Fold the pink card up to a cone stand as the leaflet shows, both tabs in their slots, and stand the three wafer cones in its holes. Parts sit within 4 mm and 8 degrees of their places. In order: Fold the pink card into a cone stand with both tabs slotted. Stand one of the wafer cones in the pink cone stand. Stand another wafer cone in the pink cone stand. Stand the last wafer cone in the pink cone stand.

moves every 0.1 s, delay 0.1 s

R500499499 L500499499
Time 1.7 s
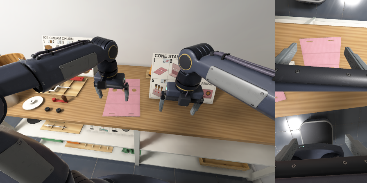C545 R538600322500600500599500484110e575535253 L472604344500600500401500516110e431536277 E509545

B502504502
B508513506
B517525512
B525537518
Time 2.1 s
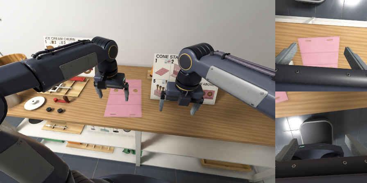C545 R537600322500600500599500484110e575535253 L472603344499600500401499516110e432536278 E509545

B530545523
B533551526
B533551526
B532550524
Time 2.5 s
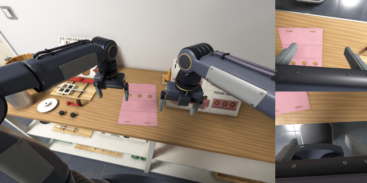C545 R537600322500600499599500484110e577535250 L472604344500600500401500516110e434536276 E509545

B528543521
B521532516
B513520511
hold
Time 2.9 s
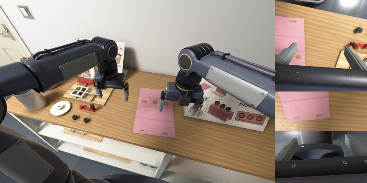C545 R538600321501600499599499484110e576535251 L473604343500600500401500516110e433536276 E509545

hold
hold
hold
hold
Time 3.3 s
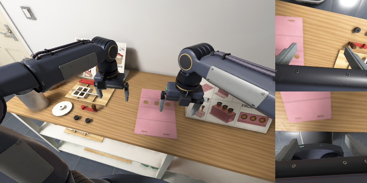C545 R537600322500600500599500484110e575535253 L472604344500600500401500516110e431536278 E509545

hold
hold
R500502503500500500460 L507501493495494500460
R501506508500500500460 L516504487489487499460
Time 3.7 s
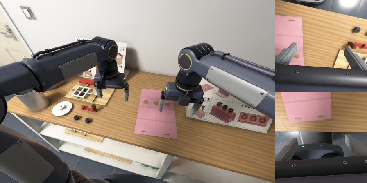C545 R537600322500600499599500484110e575535253 L472604344500600500401500515110e431536278 E509545

R501511514500500500460 L524506481484481499460
R501513518500500500460 L528506478481478499500
R501515521 L531506476479476499460
R502517524 L530507479478475498460
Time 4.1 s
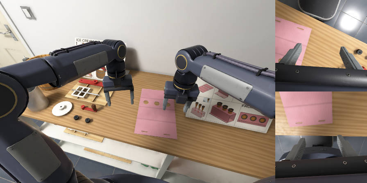C545 R538605328500600499599499484065e573536258 L482606336504597477401501487082e436537284 E509545

R501518525501500500500 L527506484478475498460
R501519525 L524506490478475498464
R501518525 L519505499479475499500
R501518525 L514505507479476499500
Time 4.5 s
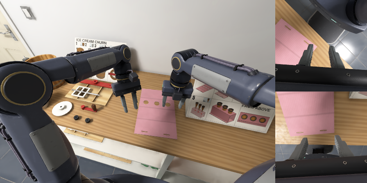C545 R538612339500600499599500484061e570538268 L493609330519586452411494454029e441540293 E509545

R501518525 L509505515479475498500
R502519526 L506505521479475498500
R502518525 L503505525479475498500
R501518525 L503505527479475498500
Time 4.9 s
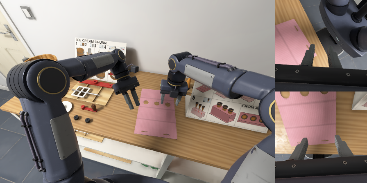C545 R539620349500600499599500484061e568541278 L497611337540569439432477430029e444545303 E509545

R501518524 L502504528479475499500
R501518525 L502504529479475499500
R502519525 L502505530479475498500
R502519524 L503505531479475498500
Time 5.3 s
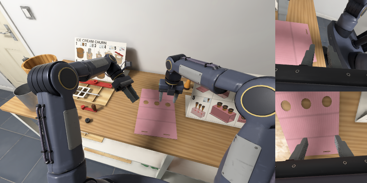C545 R540628360500600499599500484061e565546288 L498613349562549439459455421029e443553314 E509545

R502520523 L502505531479476499500
R501521523 L502505532479475499500
R502521522 L502505532479475499500
R502520520 L501506532480475498500
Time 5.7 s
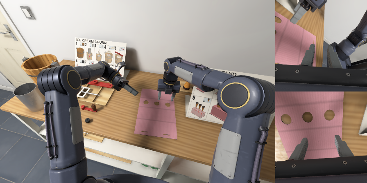C545 R540637370500600499599500484061e563553297 L499616362582532453485432428029e441560320 E509545

R502519516 L501511533480475498500
R501518513 L501518533480475499500
R502515510 L501531527483479499500
R502512507 L500542520487485499500
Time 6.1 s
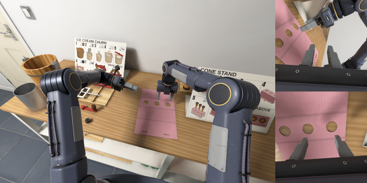C545 R541645376500600499599500484061e562560304 L499622376595520476505414449029e438566324 E509545

R501509505 L500540510493492500500
R500506503 L500529503
R500502501 L501513499
hold
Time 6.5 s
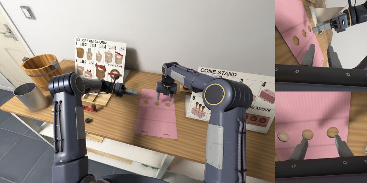C545 R541648378500600499599500484061e561563307 L499636380597518484509410458029e437574329 E509545

hold
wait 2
L500499498
R500499498
hold
